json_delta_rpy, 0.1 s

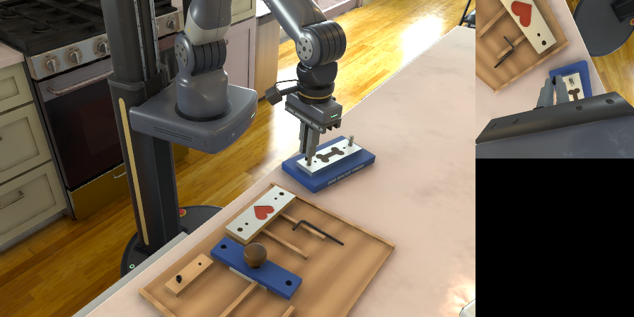R 435 -198 115, 0 0 -100, -88 48 0, 8. Base. Camera 630 -897 609, -37 72 -59, 89 46 0

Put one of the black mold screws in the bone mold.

{"arm": {"position": {"x": 6.7, "y": 23.1, "z": 0.0}, "rotation": {"roll": 0.1, "pitch": 0.3, "yaw": 0.5}, "grip": 0.00}}
